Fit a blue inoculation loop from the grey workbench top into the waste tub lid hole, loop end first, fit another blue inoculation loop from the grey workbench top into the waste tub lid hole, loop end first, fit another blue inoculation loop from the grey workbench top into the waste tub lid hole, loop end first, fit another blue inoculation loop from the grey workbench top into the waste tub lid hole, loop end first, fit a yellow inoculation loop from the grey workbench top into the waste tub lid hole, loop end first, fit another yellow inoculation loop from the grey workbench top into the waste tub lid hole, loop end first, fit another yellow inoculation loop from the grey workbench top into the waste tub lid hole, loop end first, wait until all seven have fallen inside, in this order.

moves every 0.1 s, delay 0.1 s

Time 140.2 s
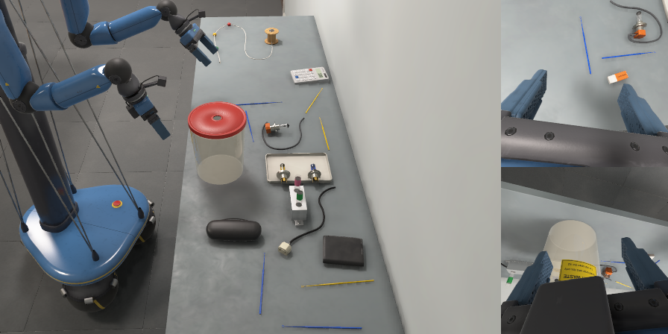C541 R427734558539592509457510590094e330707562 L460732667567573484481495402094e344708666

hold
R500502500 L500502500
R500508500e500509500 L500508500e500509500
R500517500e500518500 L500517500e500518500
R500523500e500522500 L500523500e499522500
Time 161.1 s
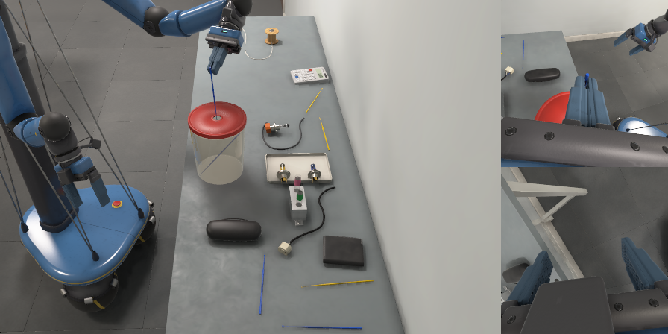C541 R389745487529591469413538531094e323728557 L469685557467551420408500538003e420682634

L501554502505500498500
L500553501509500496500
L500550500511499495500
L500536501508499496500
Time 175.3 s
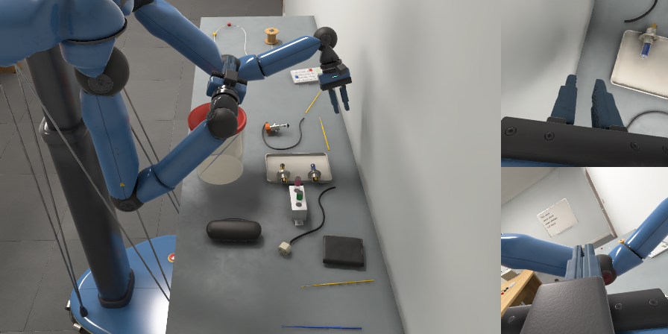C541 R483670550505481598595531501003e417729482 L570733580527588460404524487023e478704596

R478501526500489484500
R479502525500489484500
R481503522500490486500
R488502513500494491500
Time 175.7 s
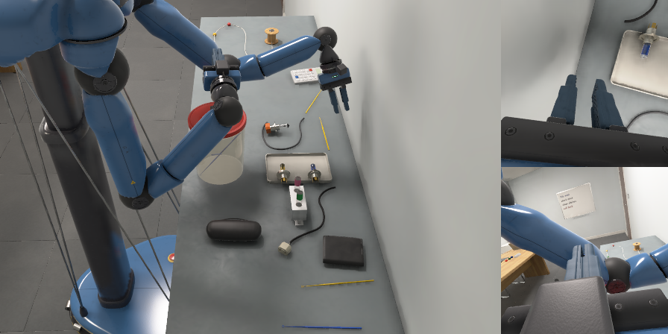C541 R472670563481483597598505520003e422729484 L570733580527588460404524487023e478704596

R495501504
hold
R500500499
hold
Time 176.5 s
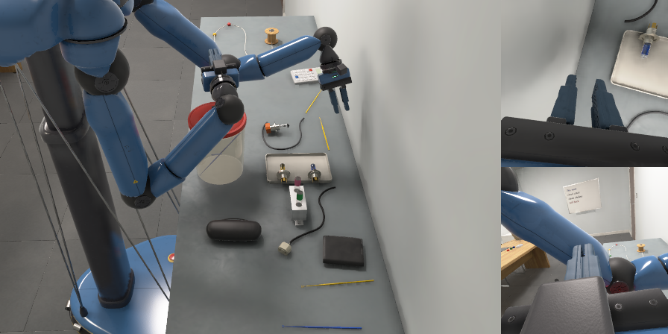C541 R470673565477484596597500523003e423729484 L570733580527588460404524487023e478704596

R500539497499500500500
R499539503493500498500
R498535509487500497500
R498533510484500496500
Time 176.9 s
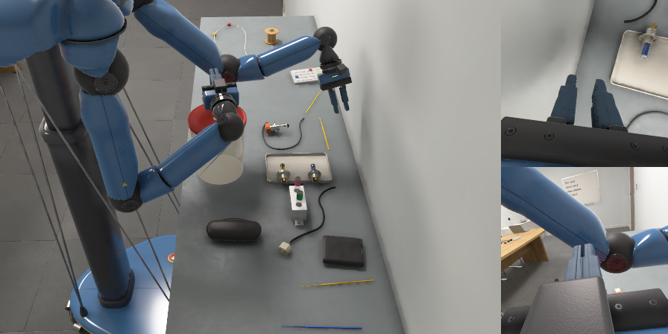C541 R469689565477491597597500523003e416729481 L570733580528588460404525487023e478704596

R498533507485500496500
R500535499489500498500
R501539492493500499500
R502538489
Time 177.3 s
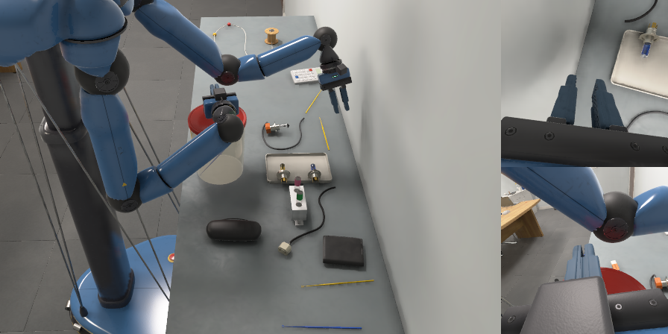C541 R469703567477509597597500523003e415729481 L570733581527588460404524487023e478704596

R502534491
R501526494
R501517497499500500521
R500509499
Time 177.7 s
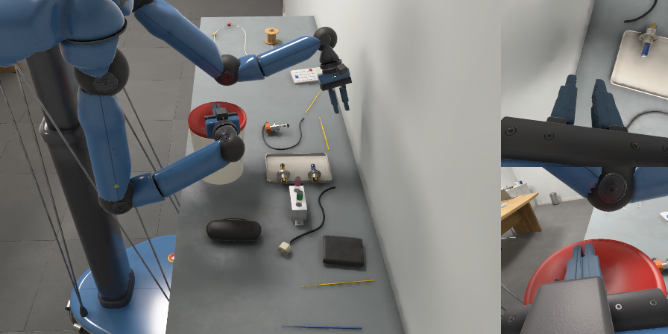C541 R470717563477511597597500523003e410728479 L570733580527588460404524487023e478704596

hold
hold
hold
hold
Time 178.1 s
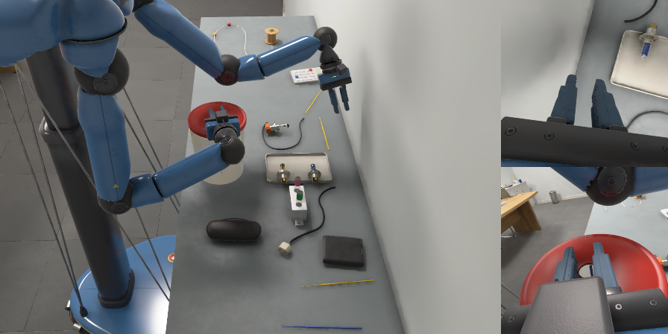C541 R470720563477512597597500523024e410728479 L570733580527588460404524487023e478704596

hold
hold
hold
R513494484498505502500
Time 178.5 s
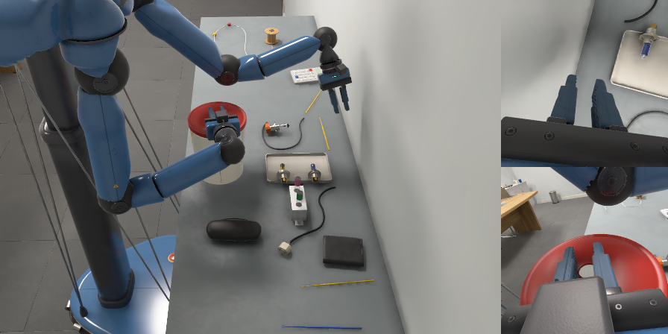C541 R470720563477512597597500523024e410728479 L570733580527588460404524487023e478704596

R526489468495510505500
R532489460493513506500
R534491457492515506500
R536495455491516506500
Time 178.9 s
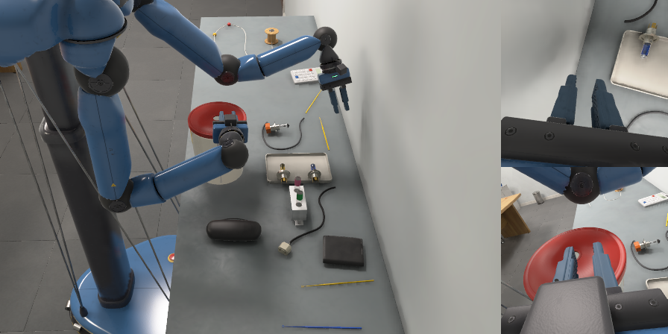C541 R481716549491519598599508508024e410728481 L570733580528588460404524487023e478704596

R536499454491515506500
R535504454491515506500
R534508454491516506500
R534512453491516507500
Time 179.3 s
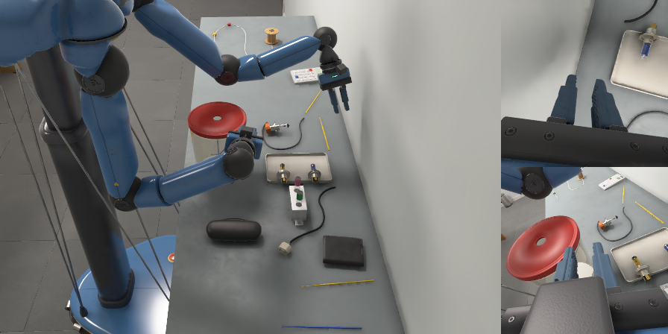C541 R496716529511532594597517483024e416729482 L570733580527588460404524487023e478704596

R533514453491515508500
R532516453490515508500
R532517452490515508500
R532517452491515509500
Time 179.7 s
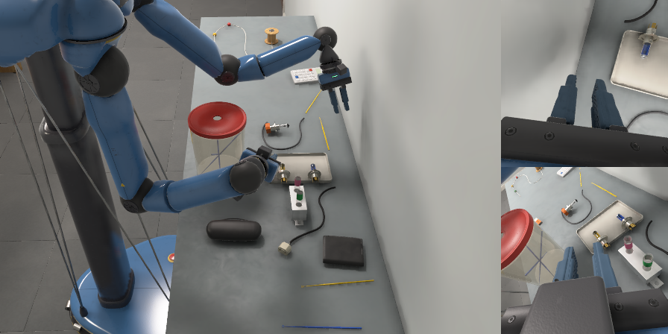C541 R511722508527546584588523459024e424729480 L570733580528588460404524487023e478704596

R531518452491515509500
R530518452490515509500
R530518451490515509500
R530517451490515508500
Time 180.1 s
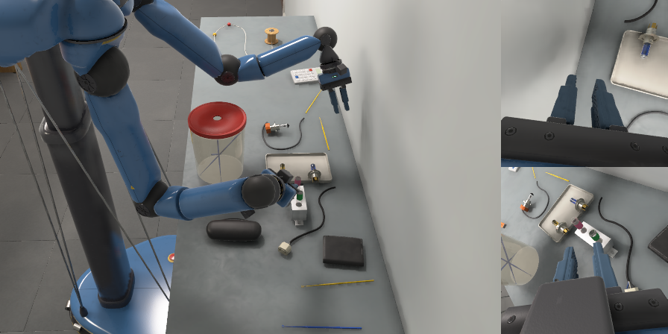C541 R524730488537561570573527438024e434727475 L570733580528588460404524487023e478704596

R530517450490515508500
R529516450490515508500
R529516450489515508500
R528516449489515508500
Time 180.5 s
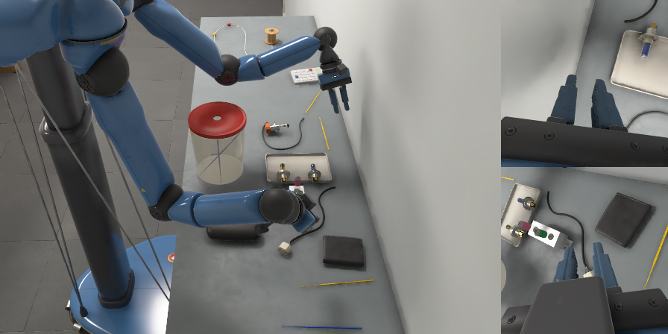C541 R537738466542574552554525420024e444724469 L570733580528588460404524487023e478704596

R528516449489515507500
R527517450489515508500
R525518450489515508500
R524520451489514508500
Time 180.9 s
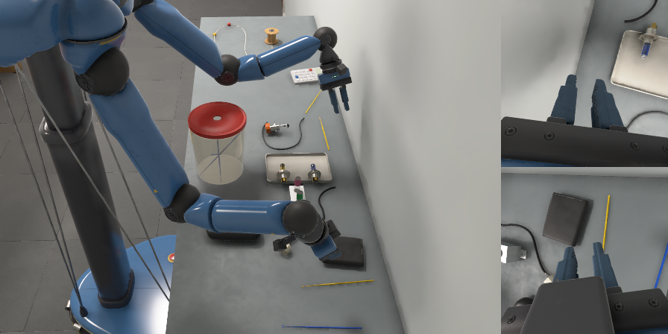C541 R549745444541586531533517407024e455718463 L570733580528588460404525487023e478704596

R523523453489514508500
R521527455488515508500
R518531458489515508500
R514531465491513507500
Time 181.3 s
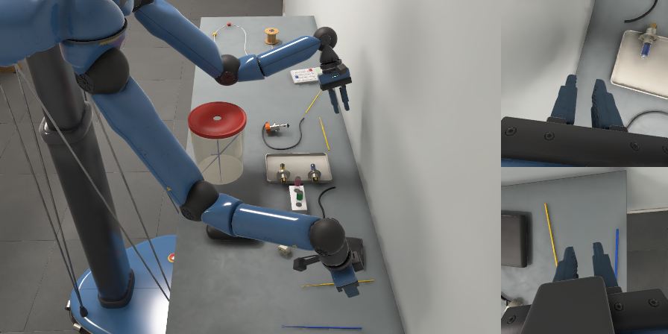C541 R557754426535593511513507401024e466710457 L570733580528588460404525487023e478704596

R510527473492511505500
R505516485495506503500
R502505495498502501500
hold
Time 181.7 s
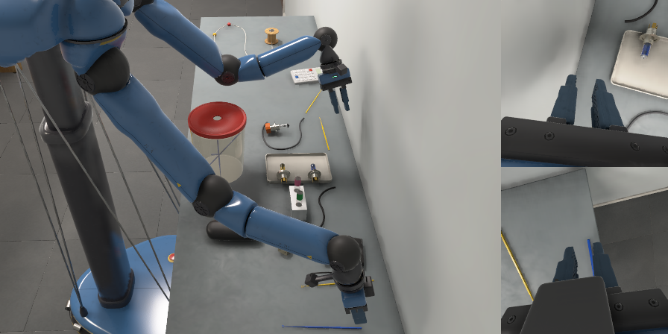C541 R562766414528596497498497400024e474703453 L570733580527588460404524487023e478704596

hold
hold
hold
R506513498
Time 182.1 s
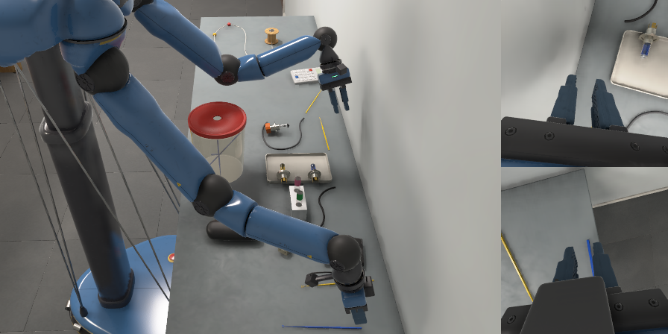C541 R562766414528596496498497400024e474703453 L570733580527588460404524487023e478704596

R511524496
R509522497
R503515499
R500509500
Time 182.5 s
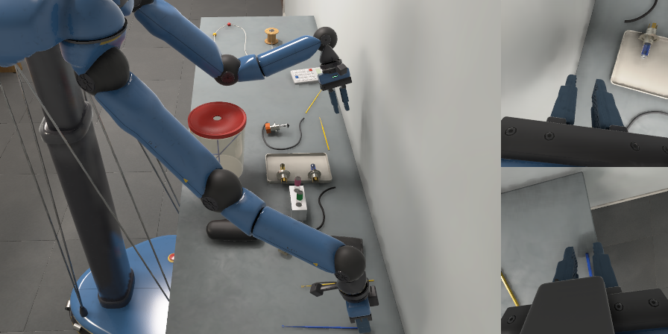C541 R565774413528596496498497400024e480696450 L570733580527588460404524487023e478704596

hold
R499501500
R499501500500500500476
R500501500
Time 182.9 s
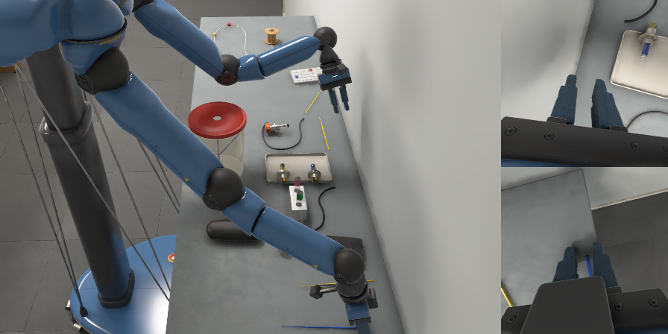C541 R565776413528596496498496400024e481695450 L570733580528588460404525487023e478704596

hold
hold
hold
hold
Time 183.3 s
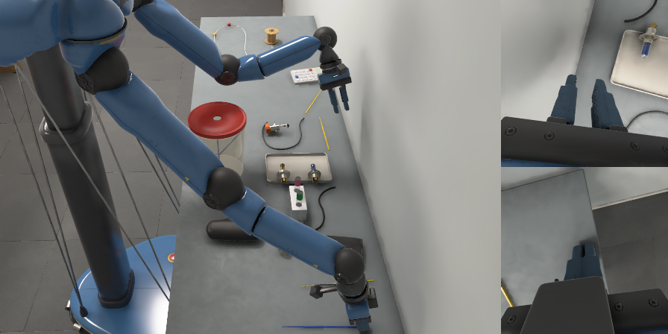C541 R565776413528596496498496400003e481695450 L570733581528588460404524487023e478704596

hold
hold
R499502500
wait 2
R498490511504496499500
